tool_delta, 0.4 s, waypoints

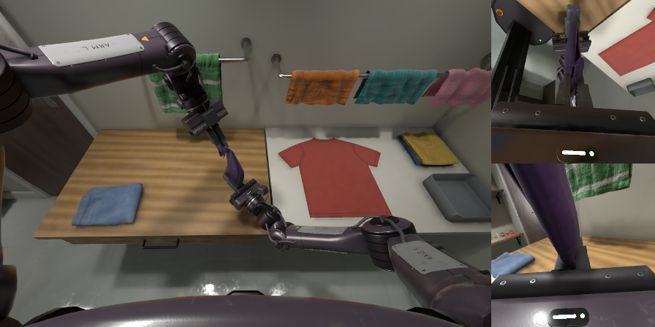R -67 605 411, -70 -14 70, 69 13 71, 5. L -69 429 396, 41 86 -29, 71 -11 69, 7. Base. Head 0 52. Camera 1553, 0 79 61, 100 0 0

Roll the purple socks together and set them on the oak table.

R500499501500500549502 L503482504489501509499 B500500500 E500500
